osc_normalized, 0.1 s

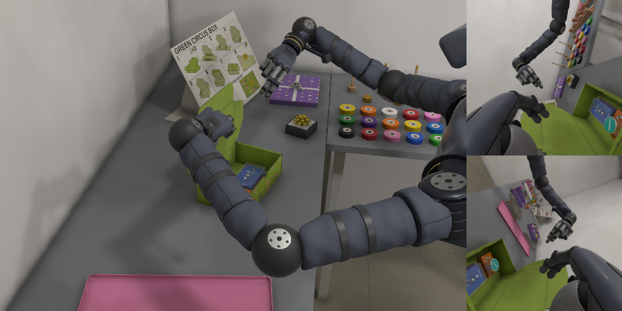R 622 -197 242, 43 46 -78, -32 88 35, 62, tips 15 8 124, 24 85 126, 6 86 126, -10 40 67, -21 39 60. L 621 123 242, 42 -47 -78, 33 88 -35, 62, tips 15 -8 124, 24 -85 126, 6 -85 125, -10 -40 66, -21 -39 59. Base. Camera 53 1172 962, 37 -76 -54, -90 -44 1

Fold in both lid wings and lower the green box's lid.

[0.000, 0.000, 0.000, 0.000, 0.000, 0.000, -0.30, 0.000, 0.000, 0.000, 0.000, 0.000, 0.000, 0.000, 0.000, 0.000, 0.000, 0.000, 0.000, 0.000, 0.000, 0.000, 0.000, 0.000, 0.000, 0.000, 0.000, 0.000, -0.30, 0.000, 0.000, 0.000, 0.000, 0.000, 0.000, 0.000, 0.000, 0.000, 0.000, 0.000, 0.000, 0.000, 0.000, 0.000, -0.003, 0.000, -0.003]
